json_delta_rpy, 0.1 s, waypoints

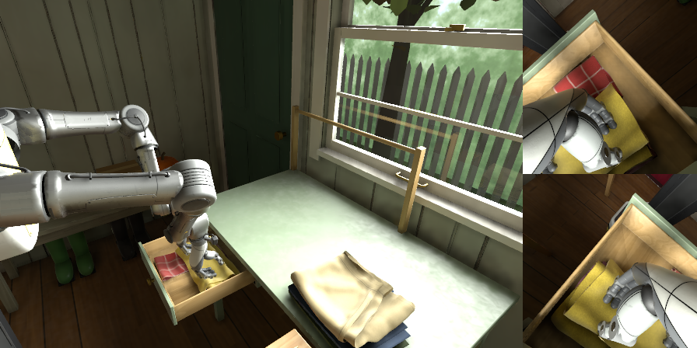R 588 -70 751, 64 2 -77, -76 -2 -64, 29, tips 15 28 134, 25 73 135, 6 73 135, -12 74 132. L 590 101 752, 65 -2 -76, 76 -3 65, 30, tips 15 -27 134, 25 -74 136, 6 -73 135, -11 -75 131. Base. Camera 263 -901 1598, 48 75 -46, 83 -55 -2

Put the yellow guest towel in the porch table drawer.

{"right": {"position": {"x": 4.4, "y": -0.5, "z": -2.0}, "thumb": {"thumb_x": 0.4, "thumb_y": 0.7, "thumb_z": 0.1}, "index": {"index_x": 0.0, "index_y": -0.5, "index_z": 0.0}, "middle": {"middle_x": 0.0, "middle_y": -0.2, "middle_z": 0.1}, "ring": {"ring_x": 0.0, "ring_y": -0.5, "ring_z": 0.0}}, "left": {"position": {"x": 4.4, "y": -0.5, "z": -4.0}, "thumb": {"thumb_x": -0.1, "thumb_y": 0.1, "thumb_z": 0.0}, "index": {"index_x": -0.5, "index_y": 0.1, "index_z": -0.3}, "middle": {"middle_x": 0.0, "middle_y": -0.3, "middle_z": 0.1}, "ring": {"ring_x": 0.0, "ring_y": 0.1, "ring_z": 0.0}}, "base": {"forward": -0.7, "left": 0.3, "turn_left": 0.0}}
